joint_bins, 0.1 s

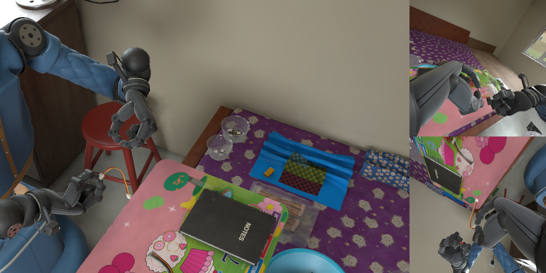R joints 61 34 -45 126 -105 57 -6, 503 25 465, 21 95 21, 4 21 -98, 0, tips 17 38 108, 25 54 109, 6 45 63, -14 43 56. L joints 51 31 -12 126 73 -78 67, 517 94 504, -15 -86 -48, -99 17 1, 0, tips 17 -34 107, 25 -55 109, 6 -45 64, -13 -42 56. Torso joints 191. Camera 963 -453 1254, -28 64 -72, 90 43 4

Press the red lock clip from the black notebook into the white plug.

122 127 129 130 124 121 127 0 128 128 128 128 128 128 128 128 128 128 128 128 122 125 126 131 124 133 128 0 128 128 128 128 128 128 128 128 128 128 128 128 128
